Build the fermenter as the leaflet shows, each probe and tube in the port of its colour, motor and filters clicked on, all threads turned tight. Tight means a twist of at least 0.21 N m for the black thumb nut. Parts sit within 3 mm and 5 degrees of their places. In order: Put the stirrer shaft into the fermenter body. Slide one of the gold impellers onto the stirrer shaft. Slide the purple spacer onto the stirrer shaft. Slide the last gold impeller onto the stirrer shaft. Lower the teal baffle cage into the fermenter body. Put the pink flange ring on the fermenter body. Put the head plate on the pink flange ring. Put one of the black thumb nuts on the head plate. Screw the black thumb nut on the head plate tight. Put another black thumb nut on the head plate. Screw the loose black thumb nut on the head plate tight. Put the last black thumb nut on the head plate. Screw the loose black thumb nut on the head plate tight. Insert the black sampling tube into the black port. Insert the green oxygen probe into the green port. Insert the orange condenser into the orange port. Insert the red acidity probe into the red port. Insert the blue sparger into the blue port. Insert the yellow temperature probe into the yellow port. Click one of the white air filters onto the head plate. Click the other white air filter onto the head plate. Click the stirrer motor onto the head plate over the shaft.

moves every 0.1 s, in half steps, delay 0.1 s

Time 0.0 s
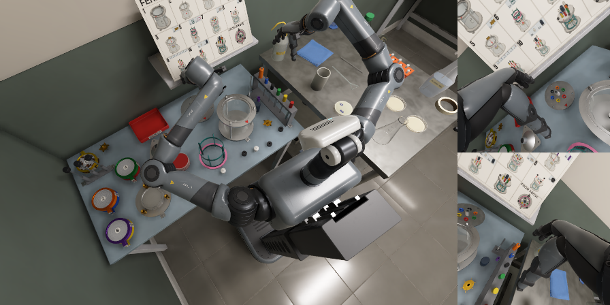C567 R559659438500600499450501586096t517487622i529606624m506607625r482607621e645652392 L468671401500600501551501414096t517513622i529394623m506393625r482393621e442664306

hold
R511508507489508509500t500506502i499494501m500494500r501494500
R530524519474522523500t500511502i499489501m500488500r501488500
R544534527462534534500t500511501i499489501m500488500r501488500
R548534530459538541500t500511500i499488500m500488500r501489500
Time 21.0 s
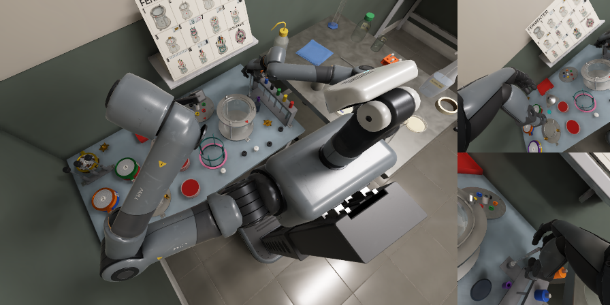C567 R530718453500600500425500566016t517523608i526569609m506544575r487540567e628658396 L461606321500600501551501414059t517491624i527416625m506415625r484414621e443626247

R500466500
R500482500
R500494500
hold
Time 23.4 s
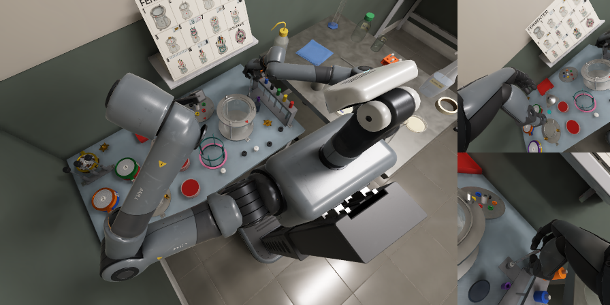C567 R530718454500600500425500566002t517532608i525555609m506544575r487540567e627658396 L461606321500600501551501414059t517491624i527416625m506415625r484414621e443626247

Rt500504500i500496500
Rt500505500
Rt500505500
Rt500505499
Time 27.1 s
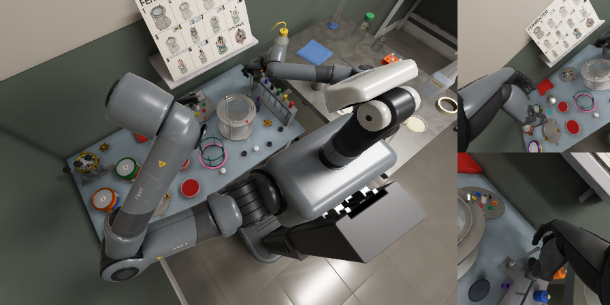C567 R530718454500600500425500566016t518524608i526569609m506544575r487540566e627658396 L461607321500600501551501414059t517491624i527416625m506415625r484414621e443626247

Rt500503500i500497500
Rt500505500i500495500
hold
Ri500495500
Rt500502500i500495500
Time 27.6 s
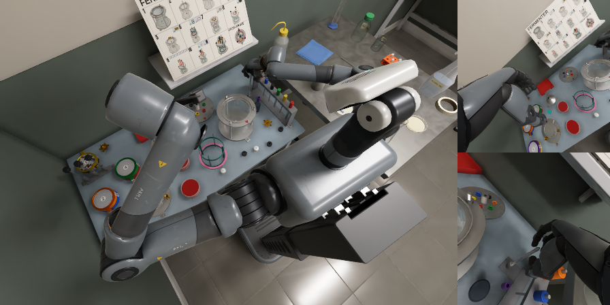C567 R530718454500600500425500566010t518528608i526564609m506544575r487540566e627658396 L461606321500600501551501414059t517491624i527416625m506415625r484414621e443626247

Ri500495500
Rt500502500i500495500
Rt500503500i500495500
Rt500503500i500495500
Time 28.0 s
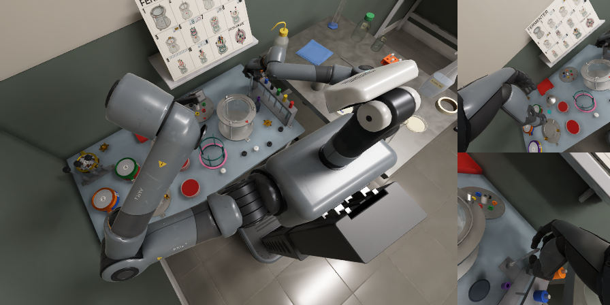C567 R530718454500600500425500566005t518530608i525558609m506544575r487540566e627658396 L461606321500600501551501414059t517491624i527416625m506415625r484414621e443626247

Rt500504500i500495500
Rt500504500i500495500
Rt500504500i500496500
Rt500505500
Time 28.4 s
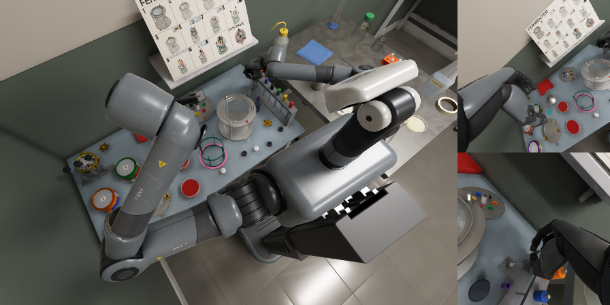C567 R530718454500600500425500566000t518533608i524553609m506544575r487540566e627658396 L461606321500600501551501414059t517491624i527416625m506415625r484414621e443626247

Rt500505500
Rt500505500
Rt500505499
Rt500502498i500497498
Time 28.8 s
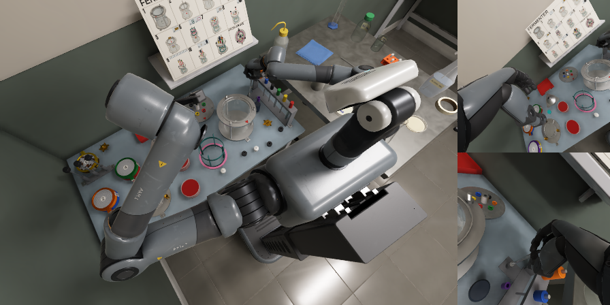C567 R530718454500600500425500566000t518539608i524551609m506544574r487540566e627658396 L461606321500600501551501414059t517491624i527416625m506415625r484414621e443626247

Rt501505496i500494496m500500498r500500498
Rt501508495i499491494m500500497r500500497
hold
Rt501502498i500499498m500500499r500500499
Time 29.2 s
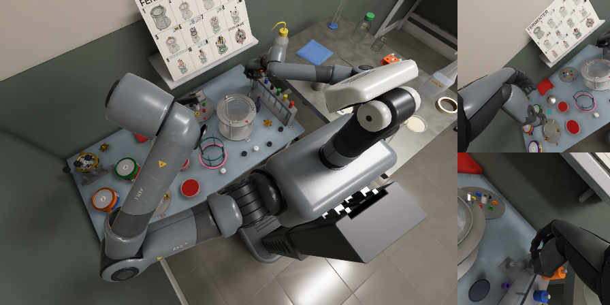C567 R530718454500600500425500566000t517540607i524549608m506544573r487540565e627658396 L461606321500600501551501414059t517491624i527416625m506415625r484414621e443626247

Rt501492501i501511501m500500502r500500502
Rt501484502i502519501m500500503r500500503
Rt500484502i502518501m500500502
Rt500489502m500500502
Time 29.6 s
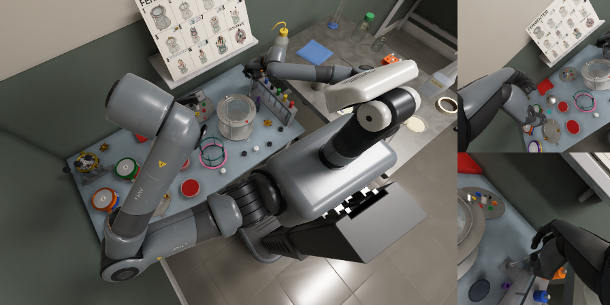C567 R530718454499600500425500566000t517534607i525558609m506544573r487540565e627658396 L461606321500600501551501414059t517491624i527416625m506415625r484414621e443626247

R500502500t500496499m500500502
hold
Rm500500502
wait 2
R500486500
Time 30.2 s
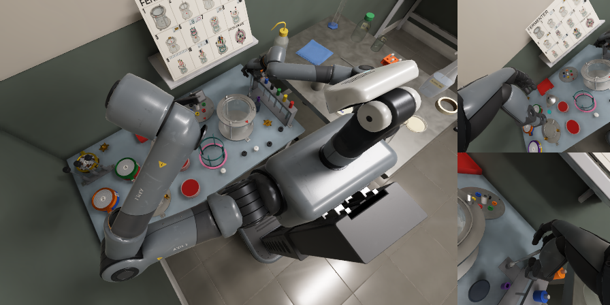C567 R530718454499600500425499566016t517524607i526569609m506544575r487540567e627658396 L461606321500600501551501414059t517491624i527416625m506415625r484414621e443626247

R500470500
R500462500
R502466499m500500499
R500480500
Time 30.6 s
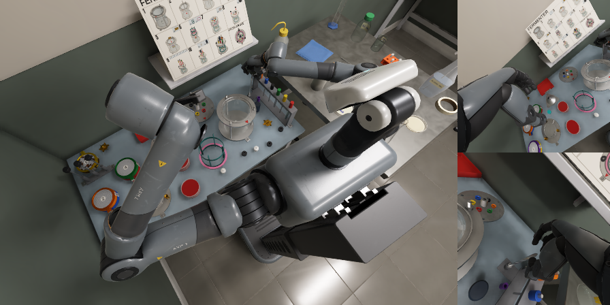C567 R530712454499600500425500566016t517524607i526569609m506544576r487540567e628656396 L461607321500600501551501414059t517491624i527416625m506415625r484414621e443626247

R500494500
hold
hold
hold
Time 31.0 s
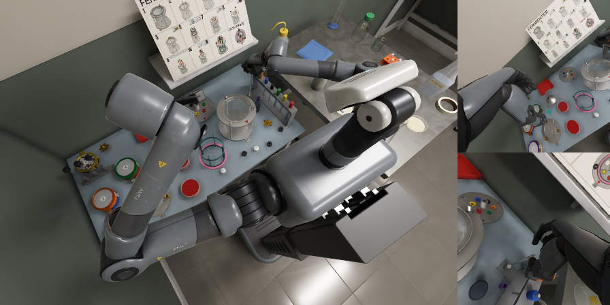C567 R530710454500600500425500566016t517524607i526569609m506544575r487540567e629655397 L461606321500600501551501414059t517491624i527416625m506415625r484414621e443626247

hold
R497504502
R494510506
hold
hold
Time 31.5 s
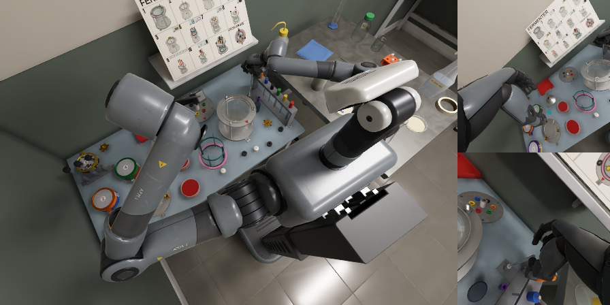C567 R529712455500600500425500566016t517524607i526569609m506544575r487540567e628655397 L461606321500600501551501414059t517491624i527416625m506415625r484414621e443626247

hold
hold
R500500500
hold
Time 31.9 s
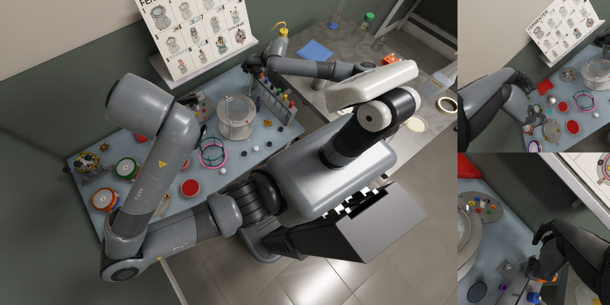C567 R529712455500600500425500566016t517524607i526569609m506544575r487540567e627655397 L461606321500600501551501414059t517491624i527416625m506415625r484414621e443626247

hold
hold
R507514508
R514528515
R512538512
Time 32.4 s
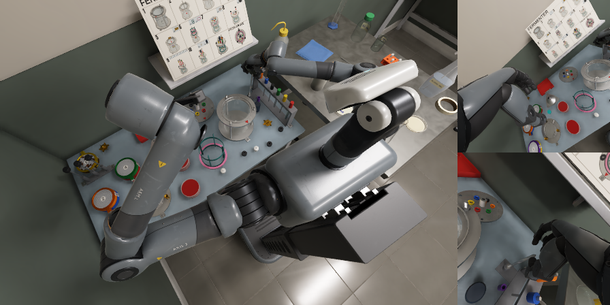C567 R530713455499600500425500566016t517524607i526569609m506544575r487540567e627656397 L461606321500600501551501414059t517491624i527416625m506415625r484414621e443626247

R504538507
R501526502
hold
hold
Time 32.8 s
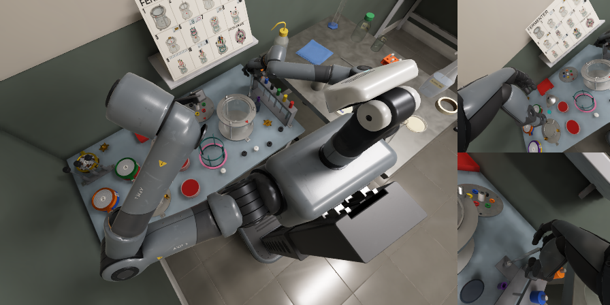C567 R531720457499600500425500566016t517524607i526569609m506544575r487540567e626658396 L461606321500600501551501414059t517491624i527416625m506415625r484414621e443626247

Rt500502500i500497500
Rt500505500i500495500
hold
Ri500495500
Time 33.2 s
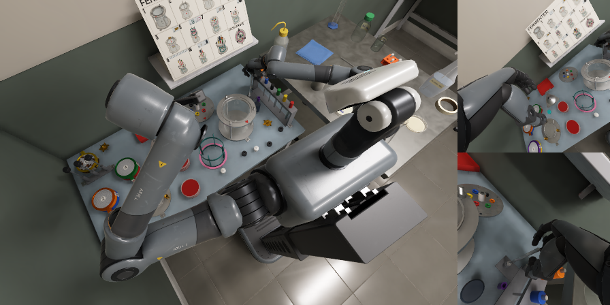C567 R531720457499600500425500566013t517526607i526567609m506544575r487540567e626658396 L461606321500600501551501414059t517491624i527416625m506415625r484414621e443626247

R500500500i500495500
Ri500495500
Rt500502500i500495500
Rt500503500i500495500
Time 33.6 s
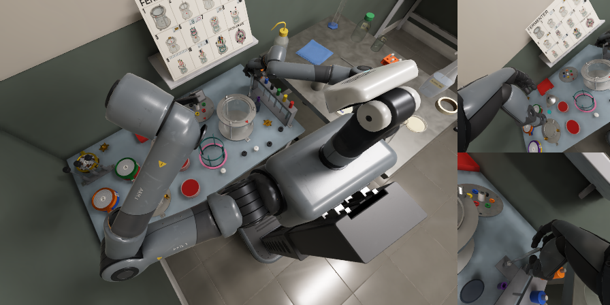C567 R531720457500600500425500566006t517529607i525560609m506544575r487540567e626658396 L461606321500600501551501414059t517491624i527416625m506415625r484414621e443626247

Rt500503500i500495500
Rt500503500i500495500
R500500500t500503500i500495500
Rt500504500i500495500
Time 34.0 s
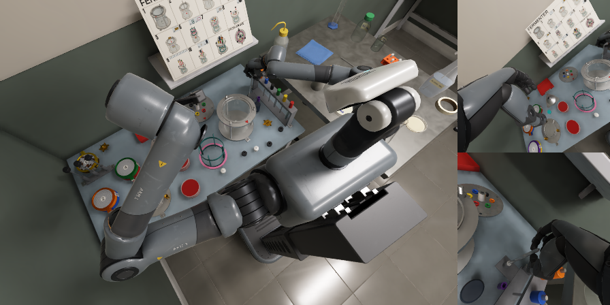C567 R531720457500600500425500566001t518532607i525555609m506544575r487540567e626658396 L461606321500600501551501414059t517491624i527416625m506415625r484414621e443626247

Rt500501499i500499499
Rt501504498i500497497m500500498r500500498
Rt501507496i499494495m500500497r500500497
Rt501508496i499492495
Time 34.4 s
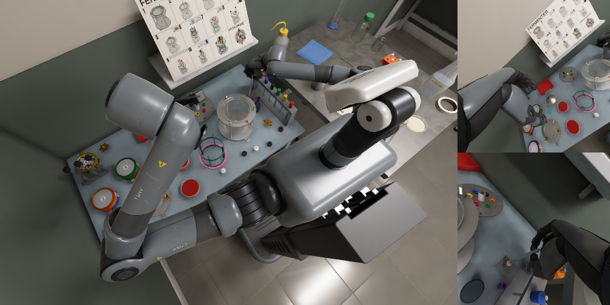C567 R531720457500600500425500566000t517534607i524553608m506544574r487540566e626658396 L461606321500600501551501414059t517491624i527416625m506415625r484414621e443626247

Rt501509496i499491495m500500497r500500497
Rt502509497m500500497r500500497
Rm500500497
Rm500500497r500500497
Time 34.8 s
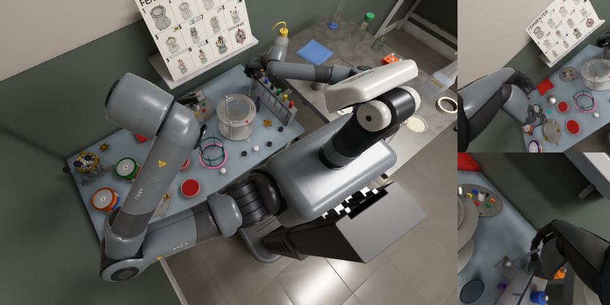C567 R531720457499600500425500566000t516534607i524552608m506544570r487540562e626659396 L461606321500600501551501414059t517491624i527416625m506415625r484414621e443626247

Rm500500497
R500496500
R502474499m500500497r500501497
R502450499
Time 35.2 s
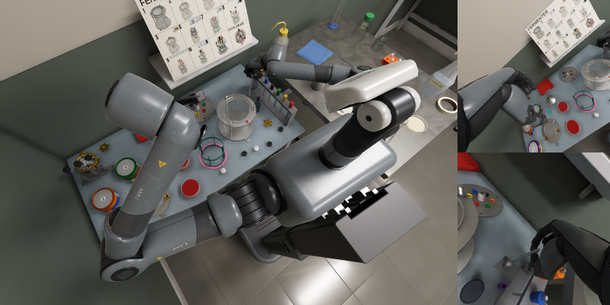C567 R531720457499600500425500566000t516535607i524553609m506544567r487540560e626658396 L461606321500600501551501414059t517491624i527416625m506415625r484414621e443626247

R503444493
R509448483m500501498r500501499e523470503
R520452463500494500500
R531452442500488500500
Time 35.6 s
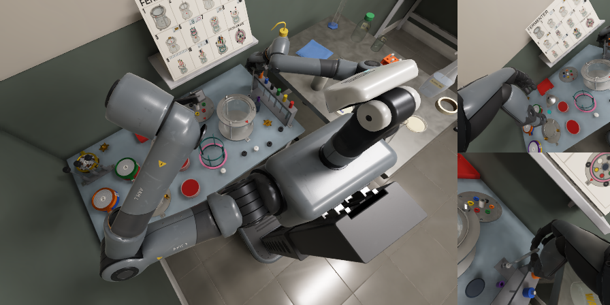C567 R533708455499600500425499566000t516535607i524553609m506545564r487542557e630653397 L461606321500600501551501414059t517491624i527416625m506415625r484414621e443626247

R537450429497484499500
R538444424499482498500
R536438423500482500500
R531436423498482501500
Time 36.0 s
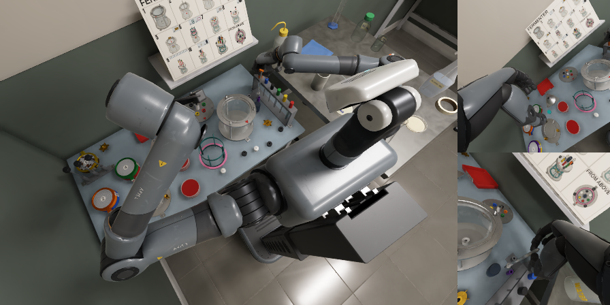C567 R540696439500600501417499556000t516535607i524553609m506545564r487542557e643645393 L461606321500600501551501414059t517491624i527416625m506415625r484414621e443626247

R518432424497480499500
R504428428499478498500
R478430436499478498500
R449436446499478498500
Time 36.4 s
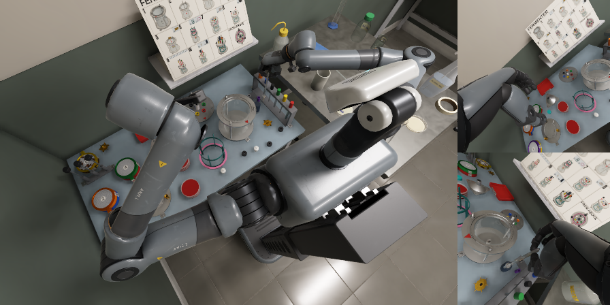C567 R544683425499600500411499545000t516535607i524553609m506545564r487542557e652632388 L461606321500600501551501414059t517491624i527416625m506415625r484414621e443626247

R426448458497476499500e446514542
R411464467498476501500
R403480470498478501500
R404496469500478500500
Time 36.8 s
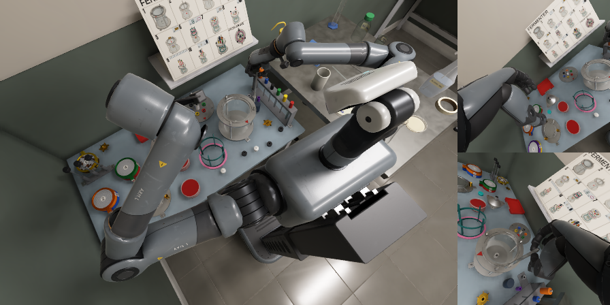C567 R526671414500600500404500527000t516535607i524553609m506545564r487542557e641634396 L461606321500600501551501414059t517491624i527416625m506415625r484414621e443626247

R419516469500480500500
R437532472501484502500
R465542484501490502500
R487548494
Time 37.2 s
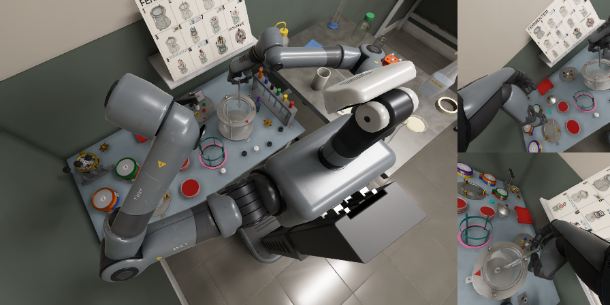C567 R510676408500600500401500513000t516535607i524553609m506545564r487542557e624641402 L461607321500600501551501414059t517491624i527416625m506415625r484414621e443626247

R500554500498498501500
R503560501
R500562500501500502500
R498564501
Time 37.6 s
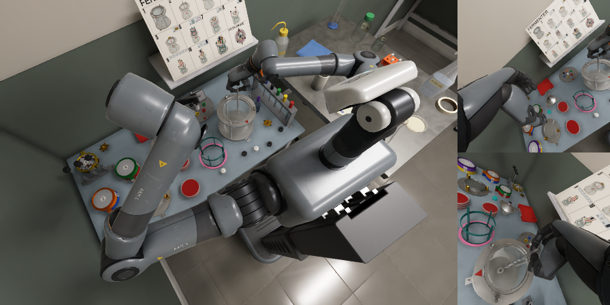C567 R509689408500600499401500512000t516535607i524553609m506545564r487542557e623647401 L461606321500600501551501414059t517491624i527416625m506415625r484414621e443626247

R500562500
R500560500
R502558499
R502548499e499512494
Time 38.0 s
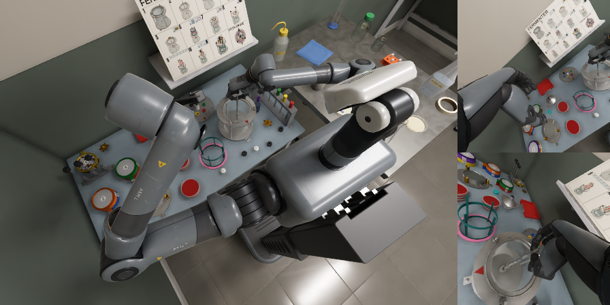C567 R509701408500600499401500512000t516535607i524553609m506545564r487542557e623654399 L461607321500600501551501414059t517491624i527416625m506415625r484414621e443626247

R500528500e498504497
hold
Rt503508496r500501500
hold
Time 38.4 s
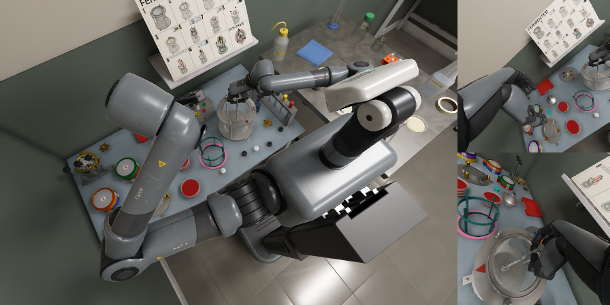C567 R509708408499600500401499512000t516535607i524553609m506545564r487542557e623656398 L461607321500600501551501414059t517491624i527416625m506415625r484414621e443626247

hold
hold
hold
R499510503507500503500
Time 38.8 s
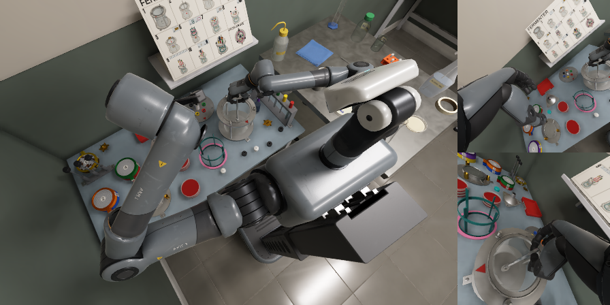C567 R509708408499600500401499512000t517535607i524553609m506545564r486543557e623656398 L461606321500600501551501414059t517491624i527416625m506415625r484414621e443626247

R499522503510500506500
R500530500508500505500
R500530500
R500534500
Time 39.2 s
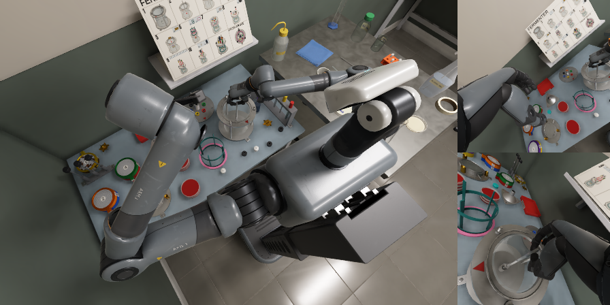C567 R509712408497600505401496512000t517535607i524553609m506545564r486543557e624659397 L461606321500600501551501414059t517491624i527416625m506415625r484414621e443626247

R500536500
R500522500
R499506498
hold
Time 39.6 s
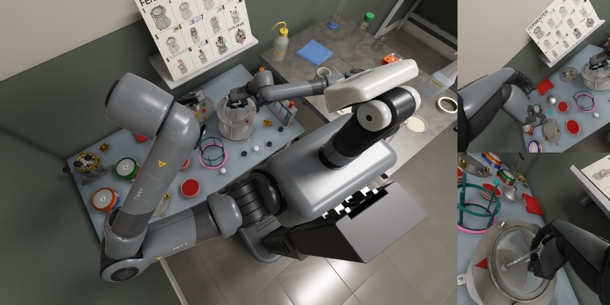C567 R509718408496600505401496512000t517535607i524553609m506545564r486543557e623662395 L461606321500600501551501414059t517491624i527416625m506415625r484414621e443626247

hold
Rt503507497i500493496
Rt501502499i500498499
Rt500499500i500501500
Rt500498500
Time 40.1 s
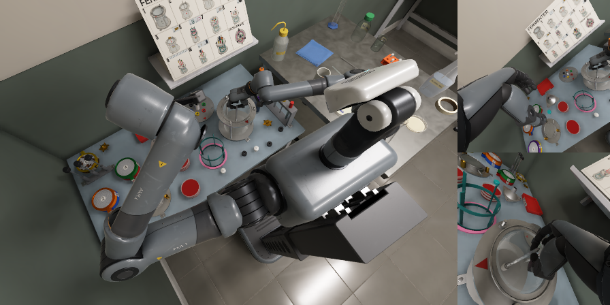C567 R509718408496600505401496512000t517535607i524553609m506545564r486543557e623662395 L461606321500600501551501414059t517491624i527416625m506415625r484414621e443626247

Rt500498500i500502500
Rt500498500i500503500
Rt500494500i501508500m500500502r500499501
Rt500490501i501512500m500499505r500499505
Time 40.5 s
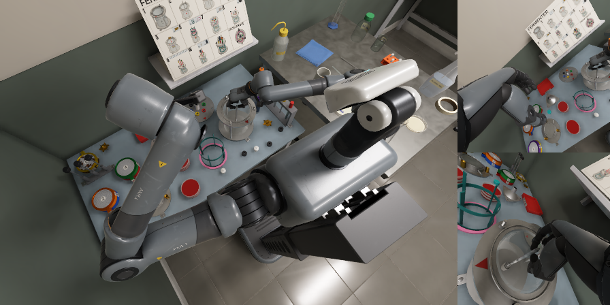C567 R509718408496600505401496512002t517532607i525556609m506545564r486543557e623662395 L461606321500600501551501414059t517491624i527416625m506415625r484414621e443626247

Rt500493501m500498507r500497507
Rt501498500m500499508r500498507
Rm500500506r500499505
Rr500500503
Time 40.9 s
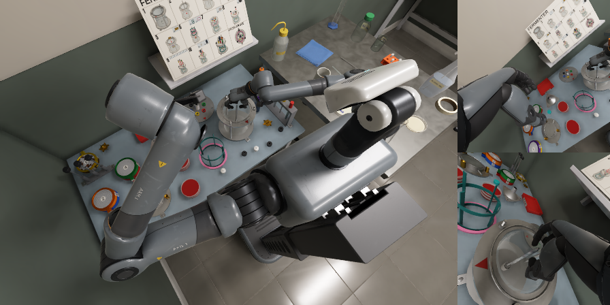C567 R509718408496600505401496512013t517525608i526567609m506543572r487540564e623662395 L461606321500600501551501414059t517491624i527416625m506415625r484414621e443626247

Rm500500502r500500502
Rm500500501
hold
hold
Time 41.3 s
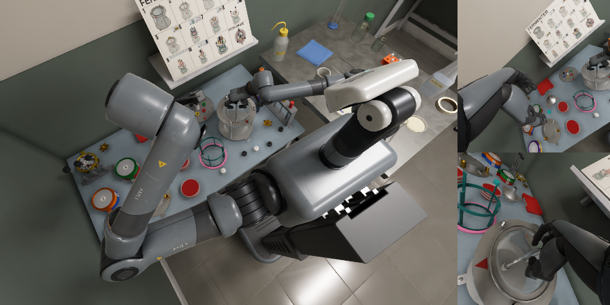C567 R509718408496600505401496512013t518526607i526567609m506544574r487540566e623662395 L461606321500600501551501414059t517491624i527416625m506415625r484414621e443626247

R500474500t499497500i500503500
R500446500t500491500i501508500
R502432499500502500500t500489502i501511500
R504430500499508498500t500492501
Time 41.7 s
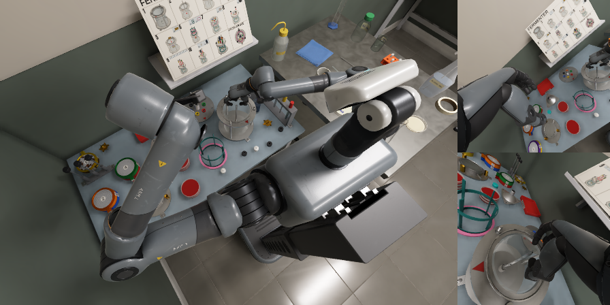C567 R509711408496600505401496512020t517521607i526572609m506544575r487540566e624659396 L461606321500600501551501414059t517491624i527416625m506415625r484414621e443626247

R511426507497520499500t500496500
R521430515497530499500
R534442526500536500500
R547458535500538500500
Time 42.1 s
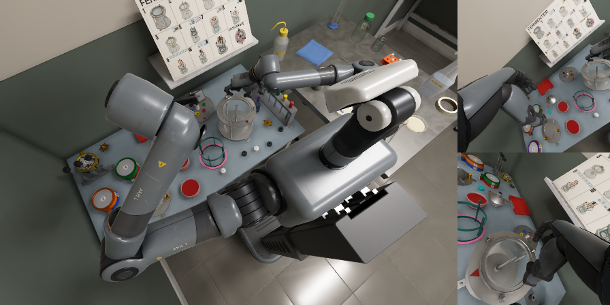C567 R512695411497600504404496529029t517515608i527578609m506544575r487540566e626654398 L461607321500600501551501414059t517491624i527416625m506415625r484414621e443626247

R560480534497538499500e543480491
R568500527497536499500
R569520515497536499500
R571540502497538499500
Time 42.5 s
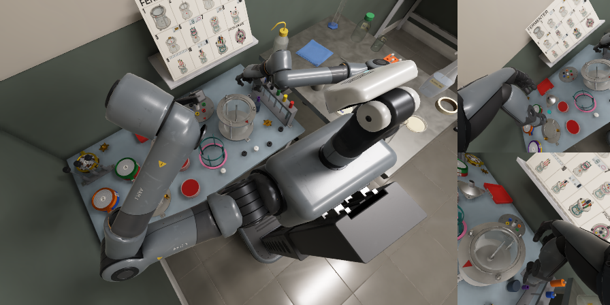C567 R525692417499600504417497555029t517515608i527578609m506544575r487540566e635651395 L461607321500600501551501414059t517491624i527416625m506415625r484414621e443626247

R565556492499538498500
R558568484499536498500
R551580481498536501500
R547588481498536501500
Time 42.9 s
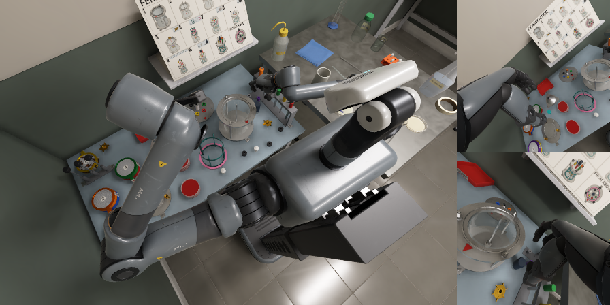C567 R539705415500600502436498577029t517515608i527578609m506544575r487540566e645654388 L461606321500600501551501414059t517491624i527416625m506415625r484414621e443626247

R541594483497538499500e509548464
R536598483499538498500e500550465
R531602486500536500500e495554464
R529604490498536501500e489556462
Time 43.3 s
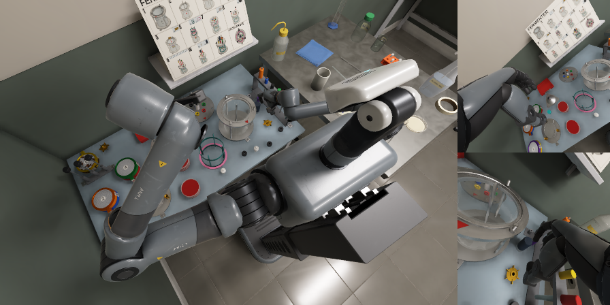C567 R548726411500600501460499592029t517515608i527578609m506544575r487540566e648665379 L461606321500600501551501414059t517491624i527416625m506415625r484414621e443626247

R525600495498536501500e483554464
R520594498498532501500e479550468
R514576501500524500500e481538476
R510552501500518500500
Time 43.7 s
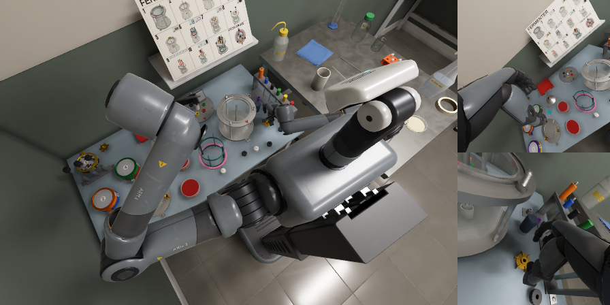C567 R553745410500600500482500598029t517515608i527578609m506544575r487540566e645676372 L461606321500600501551501414059t517491624i527416625m506415625r484414621e443626247

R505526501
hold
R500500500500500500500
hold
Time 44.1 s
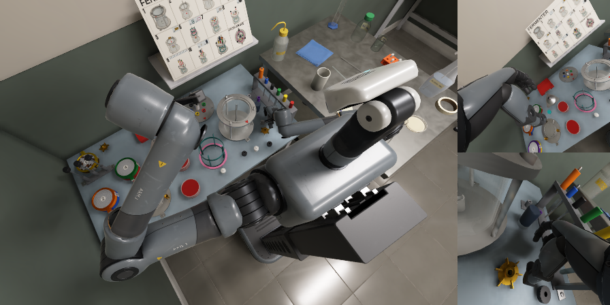C567 R554752410500600500490500600029t517515608i527578609m506544575r487540566e643680369 L461606321500600501551501414059t517491624i527416625m506415625r484414621e443626247

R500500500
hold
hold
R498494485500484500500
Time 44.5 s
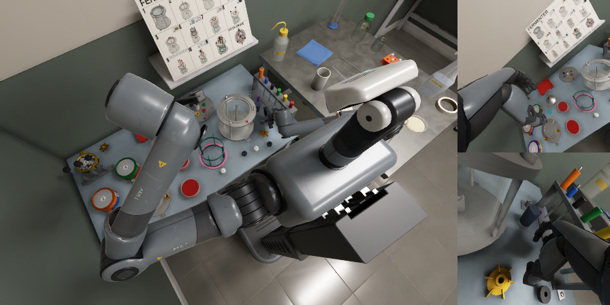C567 R554752410500600500490500600029t517515608i527578609m506544575r487540566e643680369 L461606321500600501551501414059t517491624i527416625m506415625r484414621e443626247

R496488470500468500500
R496488463500464500500
R498490462500464500500
R496490463500462500500e524468509
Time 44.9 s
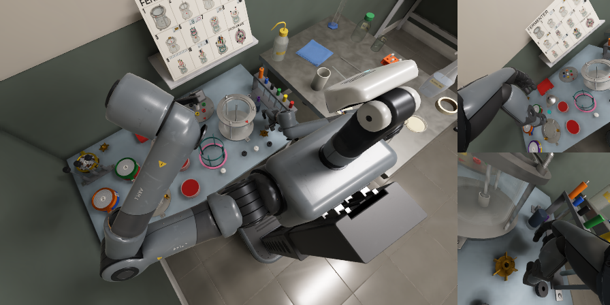C567 R554750404500600500469500595029t517515608i527578609m506544575r487540566e647676370 L461606321500600501551501414059t517491624i527416625m506415625r484414621e443626247

R495490464500462500500e522468513
R495490464500462500500e518472510
R495492464500462500500e517472509
R497494467500464500500
